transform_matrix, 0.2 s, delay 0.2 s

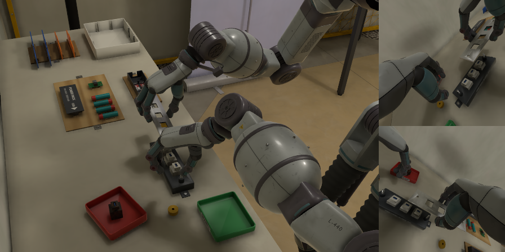R 551 -237 129, 16 -5 -99, 98 11 16, 45, tips 22 25 153, 34 91 154, 9 91 154. L 560 -27 101, 17 -7 -98, -91 37 -19, 40, tips 22 -28 153, 34 -88 154, 10 -88 154. Camera 738 777 858, -21 -77 -60, -97 26 1
right matrix: -0.103 0.981 0.164 0.551 0.992 0.113 -0.051 -0.237 -0.068 0.157 -0.985 0.129; gripper: 0.045; thumb: 0.022 0.025 0.153; index: 0.034 0.091 0.154; middle: 0.009 0.091 0.154
left matrix: -0.377 -0.910 0.174 0.560 -0.926 0.371 -0.069 -0.027 -0.002 -0.187 -0.982 0.101; gripper: 0.040; thumb: 0.022 -0.028 0.153; index: 0.034 -0.088 0.154; middle: 0.010 -0.088 0.154

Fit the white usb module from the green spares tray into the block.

right matrix: -0.115 0.993 0.035 0.542 0.993 0.116 -0.011 -0.153 -0.015 0.034 -0.999 0.102; gripper: 0.031; thumb: 0.023 0.038 0.151; index: 0.033 0.084 0.153; middle: 0.009 0.085 0.152
left matrix: -0.609 -0.793 0.016 0.573 -0.793 0.609 -0.006 0.033 -0.005 -0.017 -1.000 0.073; middle: 0.010 -0.089 0.154
